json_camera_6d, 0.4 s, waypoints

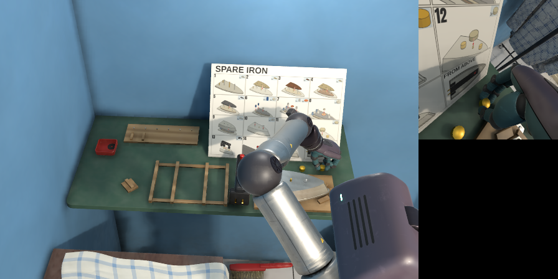R 356 83 1603, 0 74 67, 96 -20 21, 10, tips 15 34 124, 24 58 125, 6 59 125, -9 41 58, -21 40 52. Base. Camera 2014, 0 -74 -67
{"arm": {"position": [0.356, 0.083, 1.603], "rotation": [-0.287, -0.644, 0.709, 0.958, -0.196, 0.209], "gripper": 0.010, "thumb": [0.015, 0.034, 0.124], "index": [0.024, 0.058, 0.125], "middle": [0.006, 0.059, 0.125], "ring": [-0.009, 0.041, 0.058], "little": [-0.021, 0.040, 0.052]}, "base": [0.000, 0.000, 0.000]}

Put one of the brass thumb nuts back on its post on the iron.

{"arm": {"position": [0.351, 0.044, 1.558], "rotation": [-0.535, -0.572, 0.622, 0.845, -0.362, 0.394], "gripper": 0.000, "thumb": [0.016, 0.044, 0.120], "index": [0.023, 0.053, 0.123], "middle": [0.006, 0.053, 0.123], "ring": [-0.010, 0.041, 0.057], "little": [-0.021, 0.040, 0.052]}, "base": [0.000, 0.000, 0.000]}
